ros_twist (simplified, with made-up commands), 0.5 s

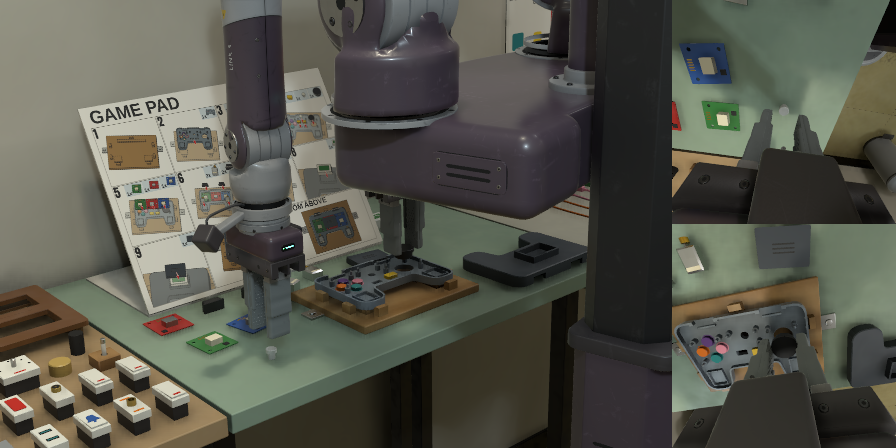R 286 -150 63, 0 -1 -100, -22 -97 1, 30. L 279 142 50, 0 0 -100, -97 23 0, 28. Base. Camera -493 961 546, 60 -74 -32, -78 -62 -4

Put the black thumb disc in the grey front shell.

right_twist: {linear: {x: -0.001, y: 0.001, z: -0.005}, angular: {x: 0.00, y: 0.00, z: 0.00}}
right_gripper: {position: 0.023}
left_twist: {linear: {x: 0.000, y: -0.001, z: 0.000}, angular: {x: 0.00, y: 0.00, z: 0.00}}
left_gripper: {position: 0.028}
cmd_vel: {linear: {x: 0.000, y: 0.000}, angular: {z: 0.000}}
